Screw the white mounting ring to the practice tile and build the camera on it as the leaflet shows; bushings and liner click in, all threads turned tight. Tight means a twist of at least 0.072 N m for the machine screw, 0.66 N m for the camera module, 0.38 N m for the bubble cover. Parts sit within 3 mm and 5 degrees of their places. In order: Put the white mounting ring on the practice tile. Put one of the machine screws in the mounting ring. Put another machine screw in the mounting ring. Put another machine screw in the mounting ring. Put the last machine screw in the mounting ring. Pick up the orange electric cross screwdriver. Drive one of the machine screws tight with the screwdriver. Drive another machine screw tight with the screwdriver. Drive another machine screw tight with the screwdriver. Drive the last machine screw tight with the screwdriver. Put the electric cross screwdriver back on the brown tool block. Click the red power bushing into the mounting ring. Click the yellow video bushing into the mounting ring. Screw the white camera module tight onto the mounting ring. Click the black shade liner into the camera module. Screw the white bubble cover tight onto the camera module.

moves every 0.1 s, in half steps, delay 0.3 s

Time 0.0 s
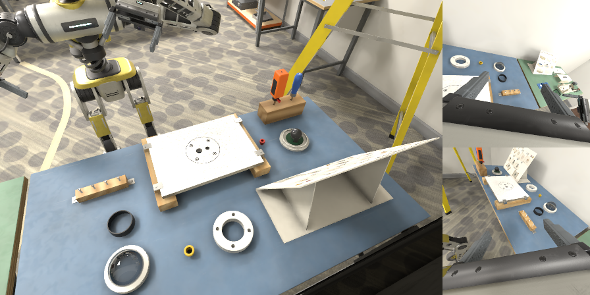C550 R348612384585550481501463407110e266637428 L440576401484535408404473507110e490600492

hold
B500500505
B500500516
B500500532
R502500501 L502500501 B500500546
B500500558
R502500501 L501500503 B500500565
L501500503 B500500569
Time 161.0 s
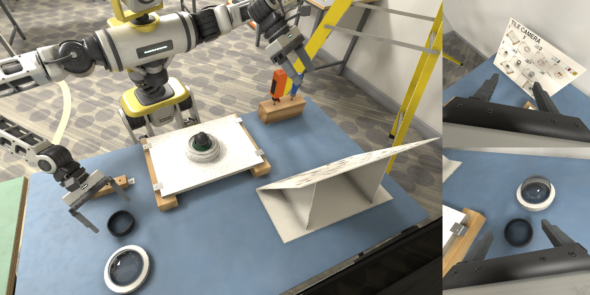C550 R424663317558571460443500418101e333593367 L562595390560564453438500421072e560573480

R508540495502502501500
R505540498
R503534499500500500500
R500522500
R500512500
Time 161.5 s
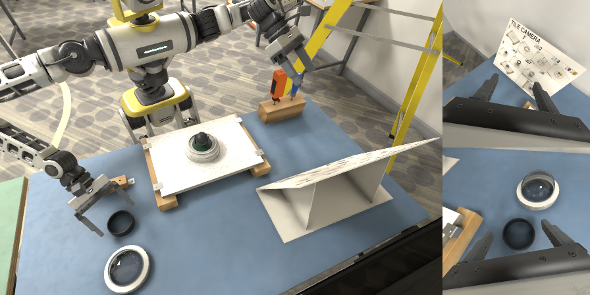C550 R426669316558571460443500418101e335598364 L562595390560564453438500421072e560573480

hold
hold
R500500500500500500460
R500500500500500500460
R500500500500500500460
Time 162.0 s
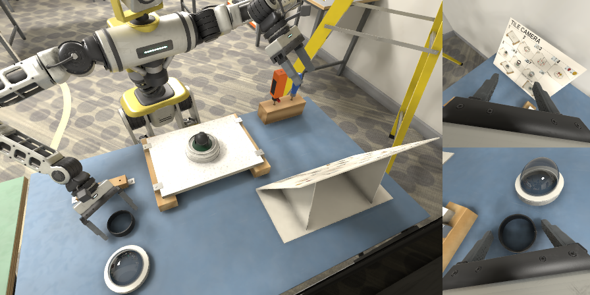C550 R427674316558571460443500418101e336601363 L562595390560564453438500421072e560573480

R500500500500500500490
R500498500500500500490
R500498500500500500490
hold
hold
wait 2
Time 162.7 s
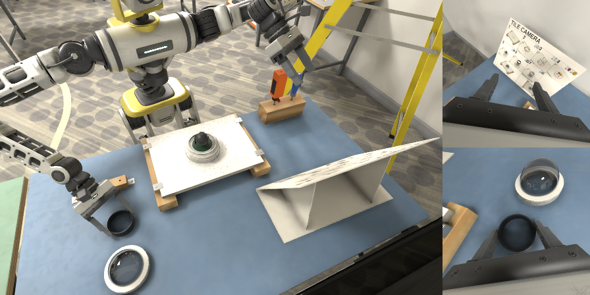C550 R427674316558571460443500418076e336601363 L562595390560564453438500421072e560573480

R500494500
R503484503500498500500
R510466508500494500500
R515448516500488500500
R524432528502478501500
R535422538500472500500
R546420549500468500500
R550424555500468500500
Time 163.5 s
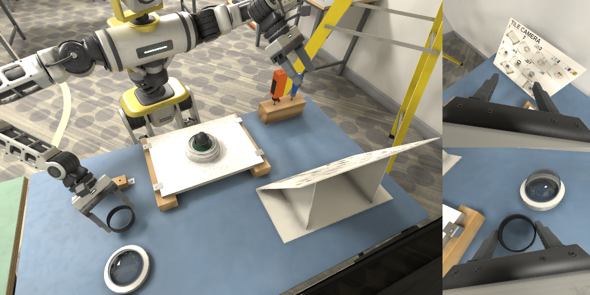C550 R429667318560571462447500415076e335598364 L562595390560564453438500421072e560573480

R556432561501468498500
R560440564501466498500
R564446568500466500500
R568452572500468500500
R567462573500468500500e555534450
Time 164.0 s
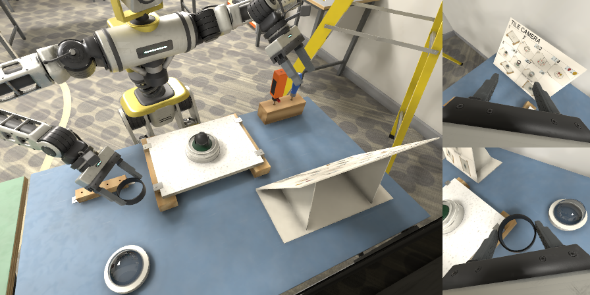C550 R441646332568571481473500404076e335596363 L562595390560564453438500421072e560573480

R568468576501468498500e566532447
R570476577501468498500e581534447
R571484579500468500500
R571494579500468500500
R569502579500468500500
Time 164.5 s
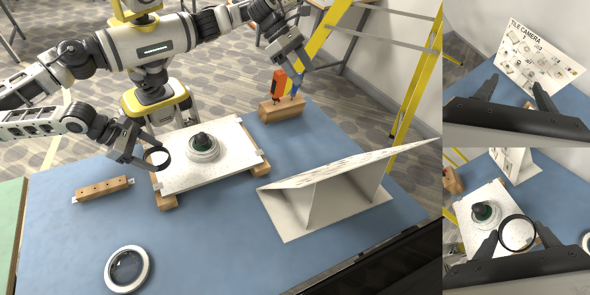C550 R459634351570571503504500400076e349605351 L562595390560564453438500421072e560573480

R561510571501470498500
R553516560501474498500
R537516543500482500500
R523510525500490500500
R509504512
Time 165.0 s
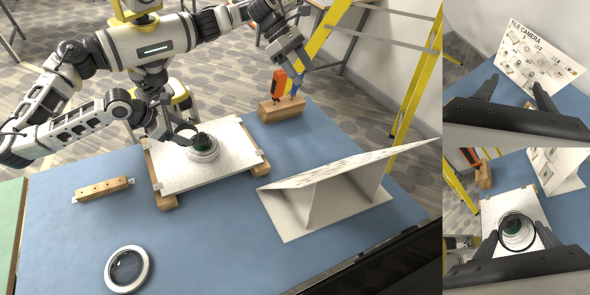C550 R478633373566571524533500406076e375614340 L562595390560564453438500421072e560573479

hold
hold
hold
hold
hold
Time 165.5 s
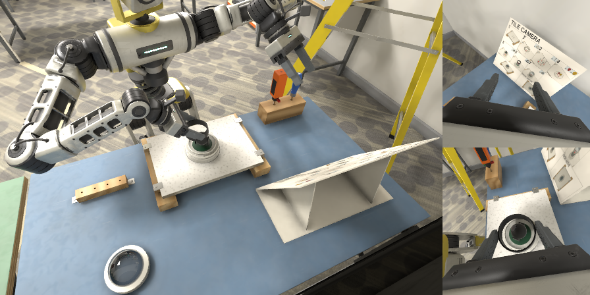C550 R483635379564571530542500409076e383617339 L562595390560564453438500421072e560573480

hold
R506506502
R511514504
R514526507
R514536507
R509544503
R504548501
R502542501e493512506
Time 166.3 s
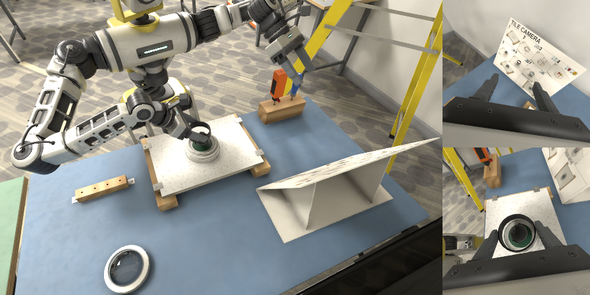C550 R486640380564571530542500409076e385619339 L562595390560564453438500421072e560573480

R500532500
R500520500
R500510500
R500504500
hold
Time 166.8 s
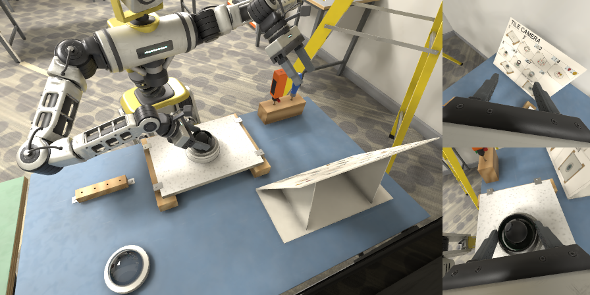C550 R487650381564571530542500409076e384624341 L562595390560564453438500421072e560573480

hold
R498502499
R498508499
R498514499
R498518499
R499522497
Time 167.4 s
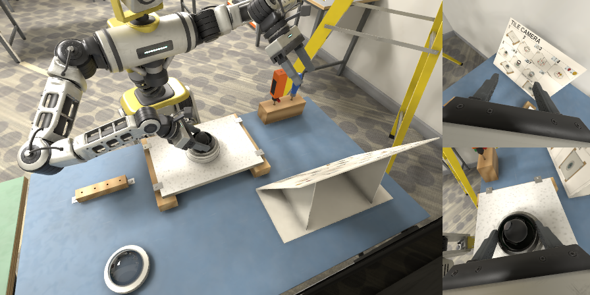C550 R487651381564571530542500409076e384624341 L562595390560564453438500421072e560573480

R499526497499500504500
hold
hold
hold
R496510499
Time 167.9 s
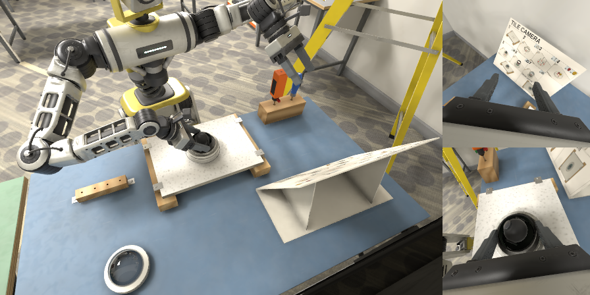C550 R487652381566569530542500409076e383625342 L561595390560564453438500421072e560573480

R496500499
R496496499
hold
hold
hold
hold
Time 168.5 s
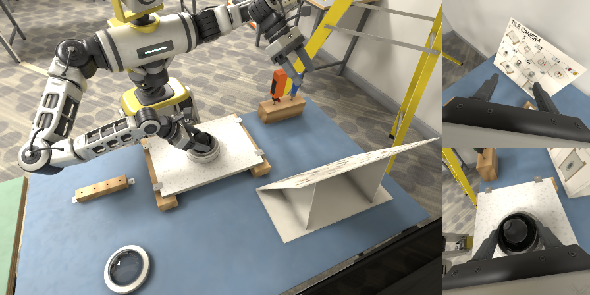C550 R487652381565570529542499409076e384625342 L562595390560565453438500421072e560573480

R500500500500500500500
hold
hold
hold
R498500499500500500520
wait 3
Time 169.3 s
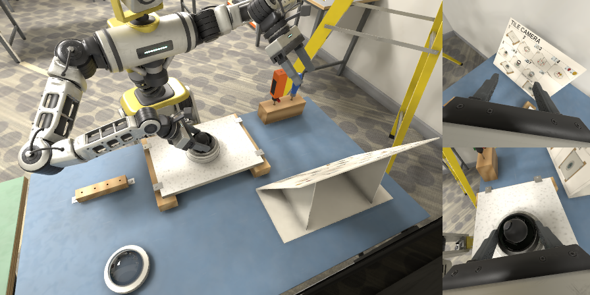C550 R487652381565571529542499409076e384625342 L562595390560564453438500421072e560573479

hold
hold
R500490500
R499476497502498501500
R496460494501498503500
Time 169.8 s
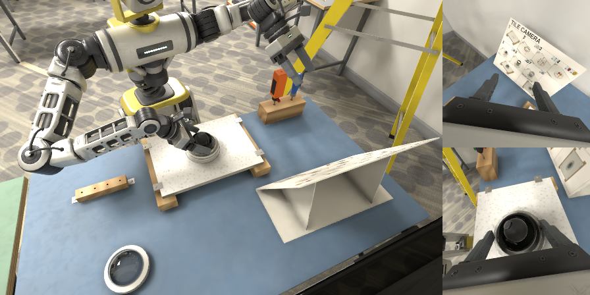C550 R487652381565571529542499409096e384625342 L562595390560564453438500421072e560573480

R493450485499496504503
R482450468495488509500
R473456445491480512506
R462470424490476516500
R454484411489472519503
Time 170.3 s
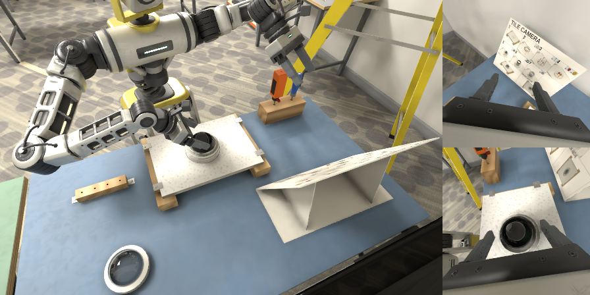C550 R485643378562572531545500411099e384621340 L562595390560564453438500421072e560573480

R450496403487470519500
R447506400487468519503
R446514397485468518500
R448518398483470517500
R449522396481470517500
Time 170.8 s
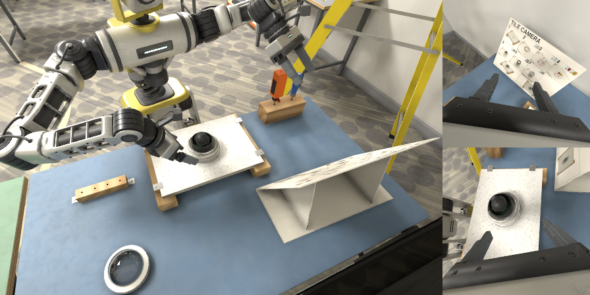C550 R475637358544583535563500423105e381610337 L562595390560564453438500421072e560573480

R449526396480470514500
R450528397478470513500
R451528395478470513500
R451530395476468513500
R451532395477468511500
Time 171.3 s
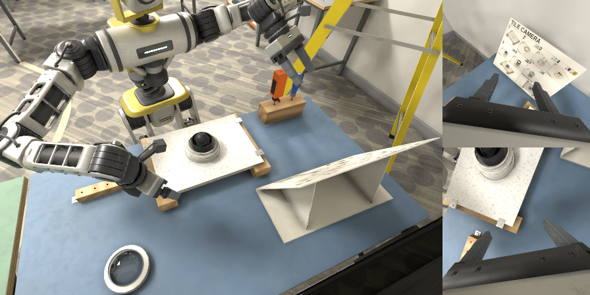C550 R459643328519593530585500447108e382606336 L562595390560564453438500421072e560573480

R453534396476470508500
R453536396476470508500
R457536401476472506500
R462534412477474504500
R473528435482482504500
